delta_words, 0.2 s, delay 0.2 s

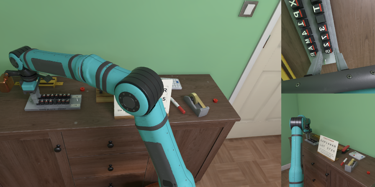R -441 688 723, 0 100 1, 14 1 -99, 31. Camera 745, 6 64 76, 100 -9 0

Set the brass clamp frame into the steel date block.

R left 25 up 67 away 68 cw 1 tipright 1 open 41
